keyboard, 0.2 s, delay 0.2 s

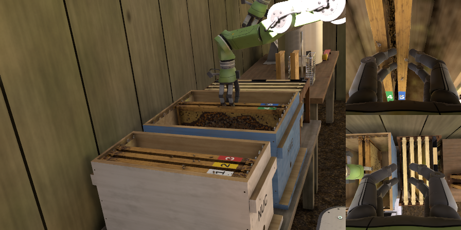R 304 231 1616, -44 87 23, 47 0 89, 25, tips 18 -21 147, 18 21 147, -18 21 147, -18 -21 147. L 179 474 1413, 0 100 -1, 46 1 89, 26, tips 18 20 146, 18 -22 146, -18 -22 147, -18 20 146. Base. Camera 1276, -5 33 94, 99 13 0

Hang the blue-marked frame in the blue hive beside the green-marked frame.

R> x1 L> r17 s1 x1
